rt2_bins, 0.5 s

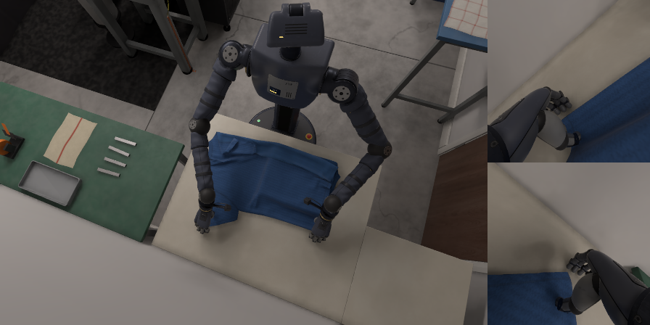R 727 -146 815, 0 0 -100, 100 1 0, 61, tips 15 9 124, 21 85 125, 4 85 125, -13 85 122, -28 87 109. L 581 337 816, 1 0 -100, -100 -1 -1, 50, tips 15 -14 124, 21 -80 125, 4 -79 125, -13 -80 121, -28 -82 109. Base. Camera 700 133 2196, -22 -16 -96, -35 93 -8

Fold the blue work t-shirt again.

0 128 128 124 128 128 128 95 128 129 129 128 128 128 128 127 128 128 128 128 128 128 128 128 128 124 128 128 128 121 128 128 128 128 128 128 128 128 128 128 128 128 128 128 128 128 128 128
